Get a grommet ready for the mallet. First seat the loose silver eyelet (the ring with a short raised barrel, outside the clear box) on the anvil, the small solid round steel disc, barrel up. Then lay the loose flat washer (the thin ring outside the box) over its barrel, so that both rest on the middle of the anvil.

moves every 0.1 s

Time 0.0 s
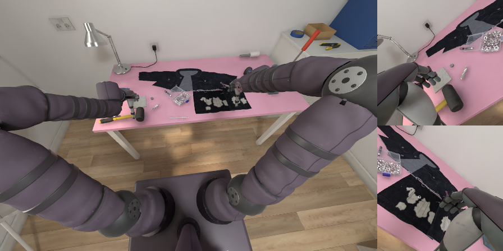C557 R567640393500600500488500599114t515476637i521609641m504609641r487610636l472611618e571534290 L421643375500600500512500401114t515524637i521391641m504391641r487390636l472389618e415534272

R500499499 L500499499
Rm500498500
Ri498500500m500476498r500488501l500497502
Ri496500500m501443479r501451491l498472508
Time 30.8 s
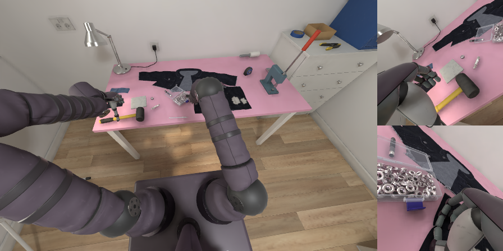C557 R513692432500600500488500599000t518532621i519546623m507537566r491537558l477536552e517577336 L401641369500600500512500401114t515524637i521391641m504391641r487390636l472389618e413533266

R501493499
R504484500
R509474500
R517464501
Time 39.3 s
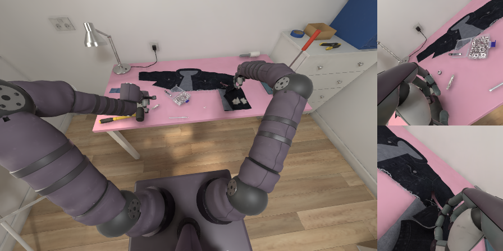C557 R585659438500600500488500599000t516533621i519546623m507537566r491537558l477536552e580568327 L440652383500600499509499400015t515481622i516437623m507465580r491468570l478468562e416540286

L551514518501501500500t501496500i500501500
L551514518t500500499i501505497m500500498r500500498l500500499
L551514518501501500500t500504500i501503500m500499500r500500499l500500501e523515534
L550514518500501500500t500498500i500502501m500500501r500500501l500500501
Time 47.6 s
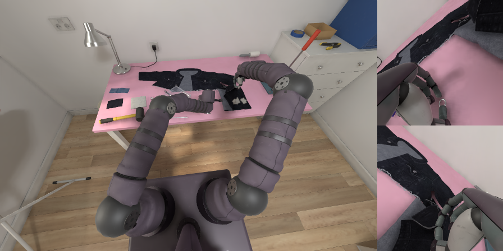C557 R585659438500600500488500599000t516533621i519546623m507537566r491537558l477536552e580568327 L531692418500600500503500400006t516474622i516441623m507465580r491468570l478468563e474592329

L499503499
L499503499
hold
L499503499
L499499499
hold
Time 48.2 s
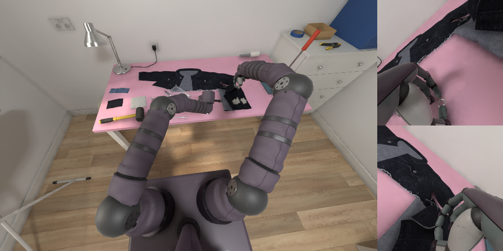C557 R585659438500600500488500599000t516533621i519546623m507537566r491537558l477536552e580568327 L531693418500600500503500400006t516474622i516442622m507465580r491468570l478468563e475593330

hold
hold
Lt501500500
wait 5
Lt499500500
hold
hold
hold
hold
Lt501495500i500505500
hold
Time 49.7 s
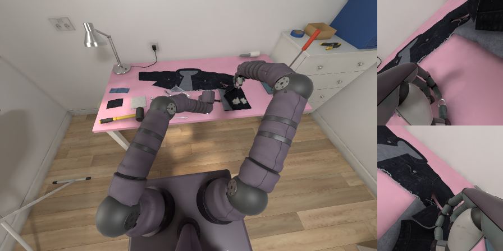C557 R585659438500600500488500599000t516533621i519546623m507537566r491537558l477536552e580568327 L531693418500600500503500400003t516472622i516444623m507465580r491468570l478468563e474593330

Li501505500
Lt500501499i500501499
Lt500498498i501503498m500499497r500500498l500500498
Li501504497m500500496r500500496l500500497
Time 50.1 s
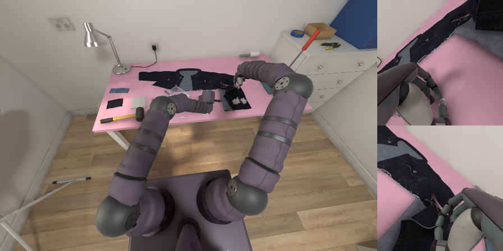C557 R585659438500600500488500599000t516533621i519546623m507537566r491537558l477536552e580568327 L531693418500600500503500400003t516473621i517444622m507465578r491467569l478468561e474593330

Lt500496499i500504499m500500496
Li500504499m500500496r500500496l500499497
Lm500500496r500499496l500499497
Lm500500496l500499497
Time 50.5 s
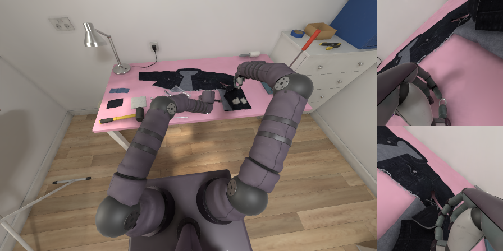C557 R585659438500600500488500599000t516533621i519546623m507537566r491537558l477536552e580568327 L531692418500600500503500400003t516473622i516444623m507465573r491467563l478467557e474593330

Lm500500496r500499497l500499497
hold
Lm500499497r500499497l500499498
hold
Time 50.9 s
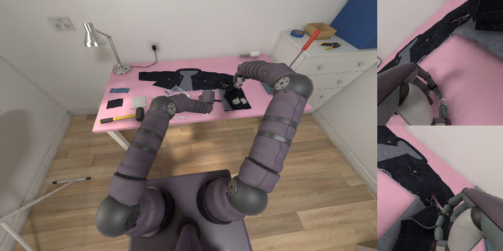C557 R585659438500600500488500599000t516533621i519546623m507537566r491537558l477536552e580568327 L531692418500600500503500400003t516473622i516444623m507464569r491466560l478466555e474593330

hold
L499496498
L499493498
L500488499
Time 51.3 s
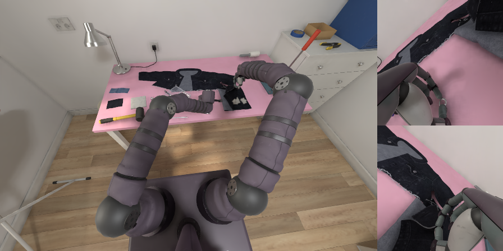C557 R585659438500600500488500599000t516533621i519546623m507537566r491537558l477536552e580568327 L531692418500600500503500400004t516473622i516444623m507464568r491465559l478466554e474592329

L499484499
L493478498
L484475496500499500500
L466474493500498500500
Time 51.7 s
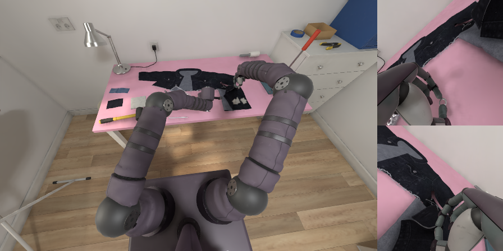C557 R585659438500600500488500599000t516533621i519546623m507537566r491537558l477536552e579568327 L529685417500600500504500400004t516473622i516444623m507464568r491465559l478466554e472587329

L450477490
L437483487499497500500
L431489486499497499500e453468494
L430495486499497500500
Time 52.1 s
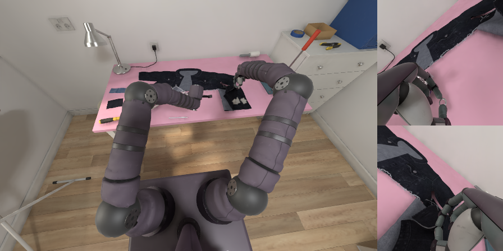C557 R585659438500600500488500599000t516533621i519546623m507537566r491537558l477536552e580568327 L509679414500600500507500400004t516473622i516444623m507464568r491465559l478466554e460574326

L429498488500497500500
L430499491500497500500
L429499496500497500500
L429500503499497500500
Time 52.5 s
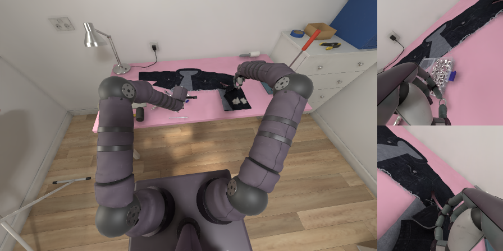C557 R585659438500600500488500599000t516533621i519546623m507537566r491537558l477536552e580568327 L485679412500600501510501401004t516473622i516444623m507464568r491465559l478466554e445567324

L430500510499497500500
L432499518499497500500
L434499524500497500500
L436498529500497499500
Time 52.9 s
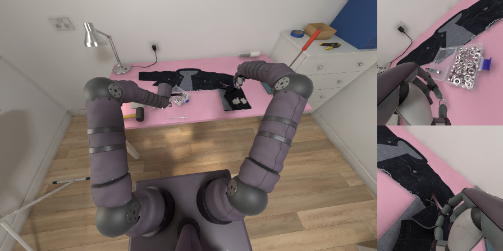C557 R585659438500600500488500599000t516533621i519546623m507537566r491537558l477536552e580568327 L463679418500600500514500401004t516473622i516444623m507464568r491465559l478466554e435567323

L437499532500497500500
L438499533500497500500
L439499534501497500500
L438499534501497500500
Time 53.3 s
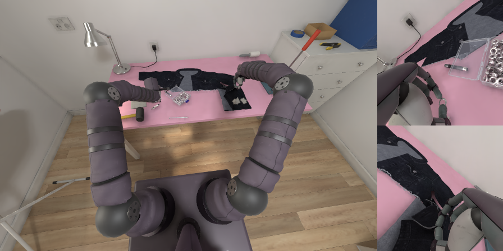C557 R585659438500600500488500599000t516533621i519546623m507537566r491537558l477536552e580568327 L442679429500600499517499401004t516473622i516444623m507464568r491465559l478466554e430573325

L440501534501497500500
L448505529
L459510522500498500500
L474511513
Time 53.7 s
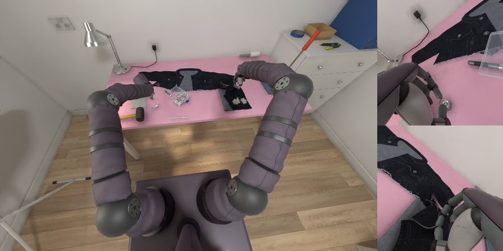C557 R585659438500600500488500599000t516533621i519546623m507537566r491537558l477536552e580568327 L426682439501600499520499402004t516473622i516444623m507464568r491465559l478466554e423585328

L487510506
L496506501501500501500
hold
hold
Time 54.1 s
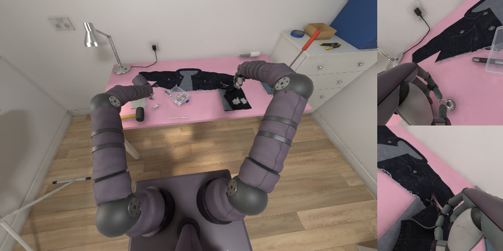C557 R585659438500600500488500599000t516533621i519546623m507537566r491537558l477536552e580568327 L424684440500600500520500402004t516473622i516444623m507464568r491465559l478466554e423589329

hold
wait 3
L501499499
hold
hold
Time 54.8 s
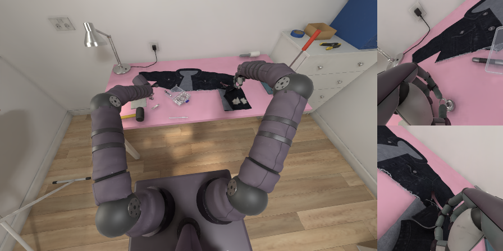C557 R585659438500600500488500599000t516533621i519546623m507537566r491537558l477536552e580568327 L424684440500600500520500402004t516473622i516444623m507464568r491465559l478466554e423589329

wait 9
L499500498
L500502498
L500504498
L500506499
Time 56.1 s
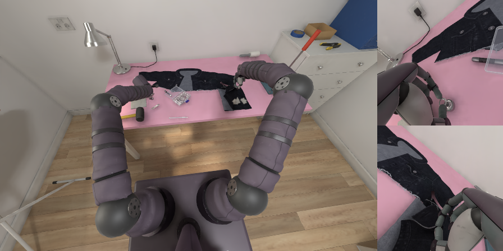C557 R585659438500600500488500599000t516533621i519546623m507537566r491537558l477536552e580568327 L424685440500600500520500402004t516473622i516444623m507464568r491465559l478466554e423589329

L500506499
L499506499
L499506499
L499506499t501497499i501504497m500499500r500499500l500499499
